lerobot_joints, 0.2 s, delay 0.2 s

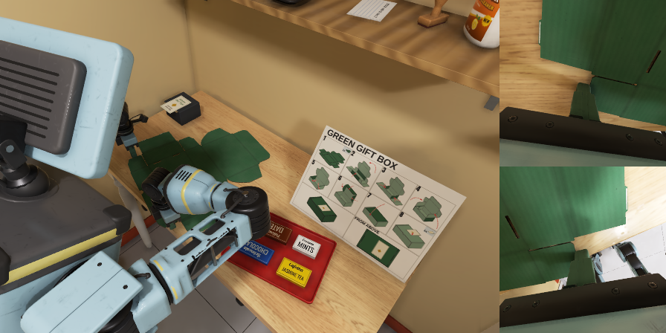R joints 114 13 -106 111 79 -76 121, 376 -5 12, 0 0 -100, -37 -93 0, 0. L joints 99 57 -83 93 78 -81 15, 525 359 12, 0 1 -100, -37 -93 -1, 0. Torso joints 386. Base. Camera 50 -552 902, 56 40 -72, 58 -81 0
{"right_j1.pos": 113.6, "right_j2.pos": 13.5, "right_j3.pos": -106.0, "right_j4.pos": 111.0, "right_j5.pos": 79.1, "right_j6.pos": -76.1, "right_j7.pos": 121.4, "right_grip.pos": 0, "left_j1.pos": 99.3, "left_j2.pos": 56.9, "left_j3.pos": -83.3, "left_j4.pos": 93.4, "left_j5.pos": 78.4, "left_j6.pos": -81.4, "left_j7.pos": 14.9, "left_grip.pos": 0, "t1.pos": 386.1, "forward.pos": 0.0, "left.pos": 0.0, "turn_left.pos": 0.0}

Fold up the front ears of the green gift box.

{"right_j1.pos": 114.7, "right_j2.pos": 11.6, "right_j3.pos": -104.8, "right_j4.pos": 109.2, "right_j5.pos": 82.1, "right_j6.pos": -78.4, "right_j7.pos": 120.8, "right_grip.pos": 0, "left_j1.pos": 100.4, "left_j2.pos": 56.8, "left_j3.pos": -83.4, "left_j4.pos": 96.2, "left_j5.pos": 76.7, "left_j6.pos": -83.4, "left_j7.pos": 18.1, "left_grip.pos": 0, "t1.pos": 386.1, "forward.pos": 0.0, "left.pos": 0.0, "turn_left.pos": 0.0}
